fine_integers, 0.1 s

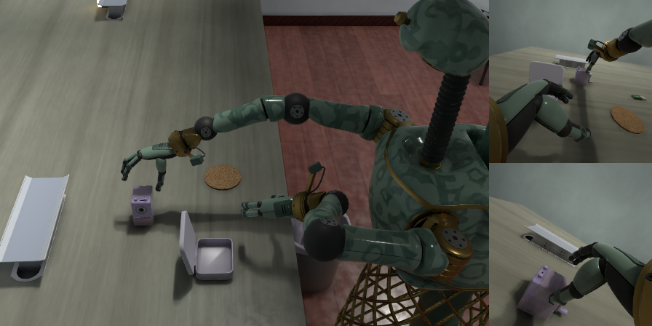R 662 -153 855, 36 27 -89, 93 -10 35, 69, tips 13 -1 105, 18 81 105, 3 81 105. L 385 -84 848, 31 -75 -59, -92 -38 0, 62, tips 13 -2 105, 18 -77 105, 3 -77 105. Camera 471 803 1719, -4 -76 -65, -100 4 2
66195,-15313,85518,21789,20655,7173,6934,1267,-133,10494,1775,8063,10502,349,8060,10525,38451,-8440,84821,20130,-13492,10272,6221,1280,-174,10459,1766,-7658,10520,343,-7652,10533

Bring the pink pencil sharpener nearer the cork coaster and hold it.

65990,-14901,83105,21795,20656,7161,6843,1274,-50,10442,1773,7815,10500,347,7850,10525,38457,-8437,84813,20131,-13492,10270,6242,1280,-76,10457,1772,-7676,10519,348,-7639,10536
